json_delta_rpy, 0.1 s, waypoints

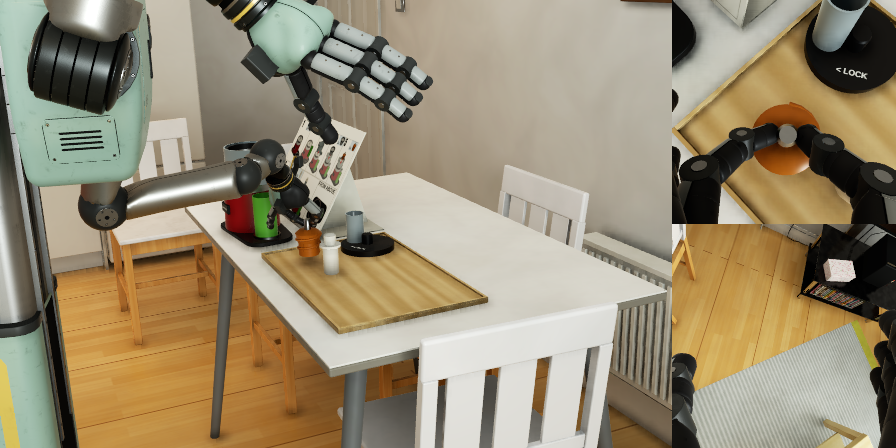R 393 -462 528, 67 1 -74, 44 -81 38, 126, tips 0 -75 145, 23 74 147, 0 74 147, -23 74 147. L 426 546 110, 36 50 -79, 81 -59 -1, 10, tips 0 17 144, 23 -80 144, 0 -11 146, -23 -85 142. Base. Camera 238 -1326 680, 13 95 -30, 99 -15 -5

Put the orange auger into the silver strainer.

{"right": {"position": {"x": -0.1, "y": -0.2, "z": 0.4}, "rotation": {"roll": 0.1, "pitch": -0.1, "yaw": 0.0}}, "left": {"position": {"x": -4.2, "y": 29.3, "z": 59.0}, "rotation": {"roll": -0.5, "pitch": 0.2, "yaw": -0.3}, "grip": 0.00, "thumb": {"thumb_x": 0.0, "thumb_y": -14.5, "thumb_z": -5.9}, "index": {"index_x": 0.0, "index_y": 1.8, "index_z": 0.5}, "middle": {"middle_x": 0.0, "middle_y": 21.7, "middle_z": -11.2}, "ring": {"ring_x": 0.0, "ring_y": 5.7, "ring_z": 2.8}}, "base": {"forward": 0.1, "left": -0.2, "turn_left": -0.1}}
